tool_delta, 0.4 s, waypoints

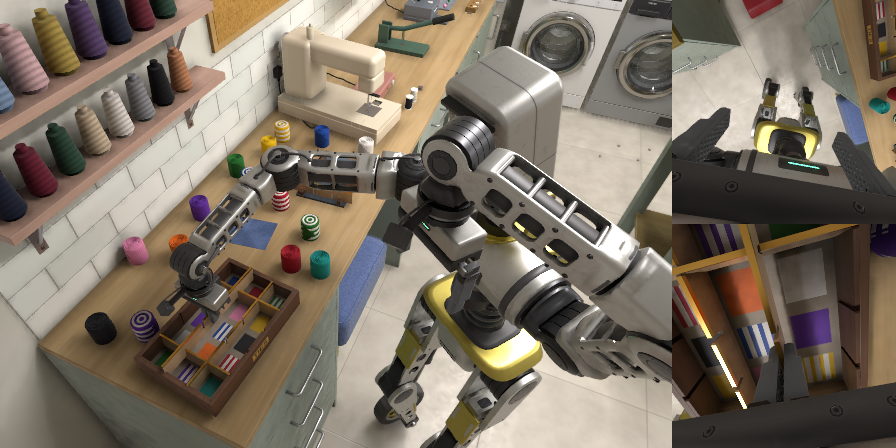R -280 931 617, 3 100 4, -87 0 49, 3. L 134 511 411, 0 100 0, -48 0 88, 110. Base. Camera 993, 1 71 70, 100 -1 0

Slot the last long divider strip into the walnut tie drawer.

R501500513500500500497 L501500500 B500500500
